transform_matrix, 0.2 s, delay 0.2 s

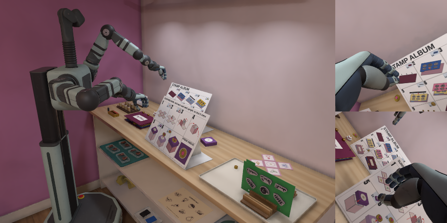R 436 -36 240, 22 25 -94, 60 72 34, 25, tips 13 21 104, 18 58 105, 3 58 105, -10 58 102. L 565 331 331, 34 7 -94, -55 -79 -26, 0, tips 10 -35 104, 16 -46 106, 4 -45 103, -8 -34 56. Base. Camera 580 -1358 690, 0 94 -34, 100 0 0
right matrix: -0.767 0.603 0.220 0.436 0.642 0.723 0.255 -0.036 -0.006 0.337 -0.942 0.240; gripper: 0.025; thumb: 0.013 0.021 0.104; index: 0.018 0.058 0.105; middle: 0.003 0.058 0.105; ring: -0.010 0.058 0.102
left matrix: 0.759 -0.554 0.342 0.565 -0.609 -0.789 0.073 0.331 0.230 -0.264 -0.937 0.331; gripper: 0.000; thumb: 0.010 -0.035 0.104; index: 0.016 -0.046 0.106; middle: 0.004 -0.045 0.103; ring: -0.008 -0.034 0.056
base: 0.000 0.000 0.000

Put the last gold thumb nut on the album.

right matrix: -0.766 0.606 0.215 0.441 0.643 0.720 0.261 -0.044 0.003 0.338 -0.941 0.237; thumb: 0.013 0.021 0.105
left matrix: 0.760 -0.556 0.338 0.570 -0.611 -0.787 0.080 0.322 0.222 -0.267 -0.938 0.331; thumb: 0.010 -0.036 0.104; index: 0.017 -0.046 0.106; middle: 0.004 -0.045 0.102
base: 0.053 -0.085 -0.117
